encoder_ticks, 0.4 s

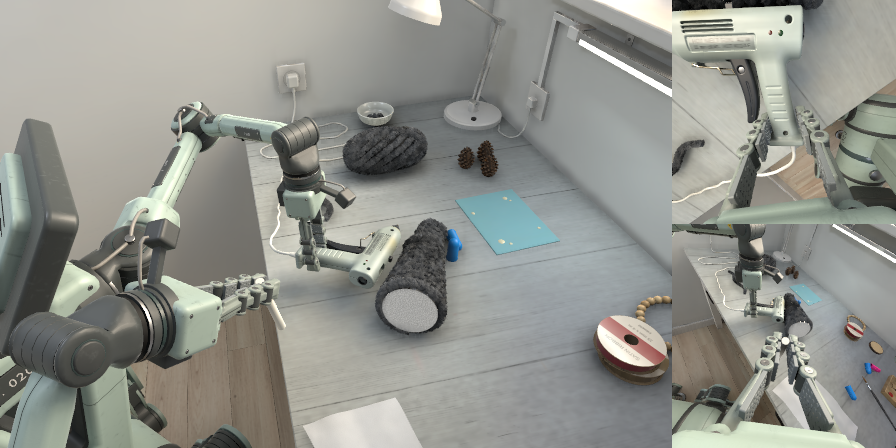R joints 89 9 -45 110 -89 74 8, 377 198 284, 2 86 -51, 100 3 8, 9. L joints 73 119 -48 129 -67 101 33, 270 456 83, 9 0 -100, 30 -95 3, 36. Torso joints 172. Camera 687 -90 718, -43 64 -64, 84 53 -4
3060,2154,1532,3298,1036,2892,2143,9,2884,3403,1502,3514,1282,3194,2424,36,172

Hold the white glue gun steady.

3025,2145,1536,3326,1022,2850,1888,0,2890,3429,1549,3489,1345,3175,2321,0,172
